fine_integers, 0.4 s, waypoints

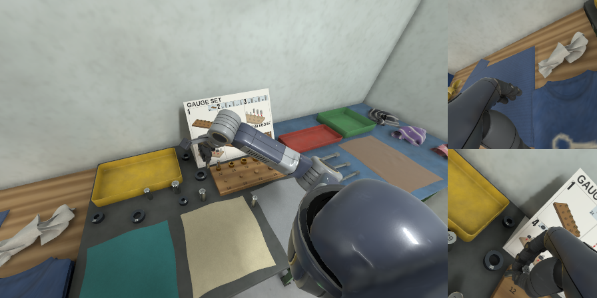R 515 -251 148, 0 0 -100, 99 -11 0, 2, tips 16 39 124, 23 50 124, 7 61 126, -10 43 56, -22 42 51. L 372 442 222, 0 0 -100, -98 -21 0, 96, tips 15 12 123, 21 -106 124, 4 -106 125, -13 -107 122, -28 -104 102. Base. Head -34 41. Camera 102 -47 601, 62 -42 -66, -56 -83 0
51509,-25087,14769,-23381,-20972,-30,181,1575,3853,12373,2292,4983,12381,681,6085,12574,-1027,4302,5605,-2198,4219,5095,37151,44173,22233,24383,-19781,4,9600,1506,1199,12309,2109,-10567,12423,402,-10620,12530,-1254,-10689,12155,-2814,-10437,10222,0,0,0,-5969,7233

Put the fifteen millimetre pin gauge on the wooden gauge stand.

52319,-32139,14834,-24143,-20119,-21,0,1424,5451,11765,2215,4841,12293,579,4641,11877,-1052,4294,5584,-2128,4136,5144,37158,44189,22240,24385,-19781,-3,9600,1505,1199,12309,2110,-10566,12423,402,-10620,12530,-1255,-10689,12155,-2815,-10437,10222,-22,24,0,-5969,7234
